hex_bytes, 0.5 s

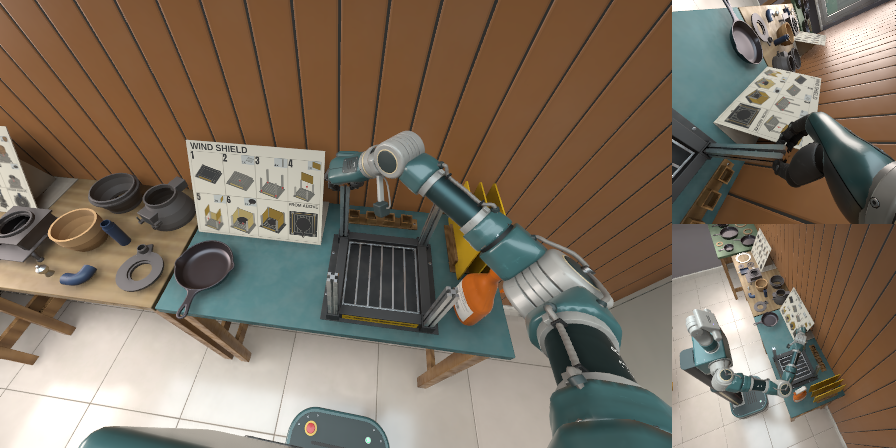R 24 500 505, 7 87 49, -99 0 15, 18, tips 15 31 124, 23 64 125, 6 64 125, -10 43 56, -22 42 51. Base. Camera 1558, 0 79 61, 100 0 0

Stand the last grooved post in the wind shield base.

824801834800800800F7B800800800800800800800800800800800800800800800800800800
